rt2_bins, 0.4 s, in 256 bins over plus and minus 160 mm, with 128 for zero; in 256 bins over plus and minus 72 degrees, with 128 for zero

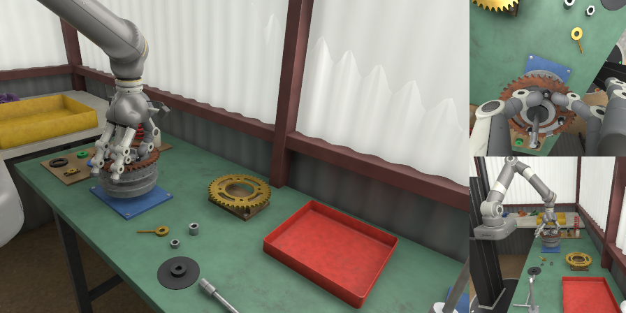R 437 113 881, 0 0 -100, -91 -41 0, 13, tips 0 -20 158, 30 111 168, 0 16 160, -30 109 169. Base. Camera 140 -581 1243, 61 66 -44, 75 -66 5

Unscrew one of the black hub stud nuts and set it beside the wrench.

0 128 129 128 128 128 43 233 128 128 128 128 135 123 128 128 128 128 135 123 128 128 128
